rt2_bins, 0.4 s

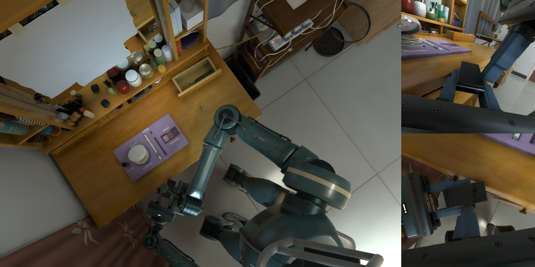R 388 14 20, 30 3 -95, 10 -99 -1, 0. L 419 14 -3, 10 -100 -1, -100 -10 0, 33. Base. Camera 358 -130 1097, 4 -10 -99, -91 -43 1

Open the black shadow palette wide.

0 137 129 128 128 128 128 255 128 128 128 128 128 128 255 128 128 128
